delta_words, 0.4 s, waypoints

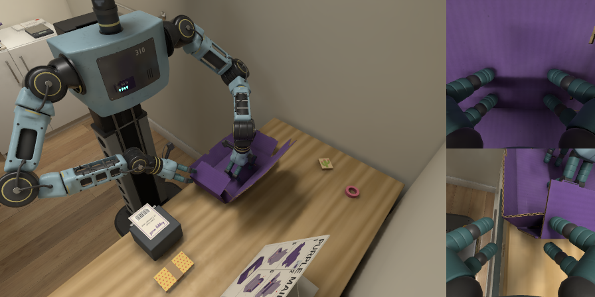R -135 802 675, 65 69 33, 70 -37 -61, 62, tips 19 -38 120, 19 41 121, -19 38 120, -19 -38 120. L 68 858 730, 0 100 0, 63 0 78, 60, tips 19 38 120, 19 -38 120, -19 -38 120, -19 38 120. Base. Camera 865, 0 70 71, 100 0 0

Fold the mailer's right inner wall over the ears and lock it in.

R right 22 away 16 tipnear 4 ccw 4 tipright 4 close 4t500500500i500496499m500500500r500500501 L down 11 away 1 tipaway 0 open 2t500500501i500498501m500498500r500499500 B500500500
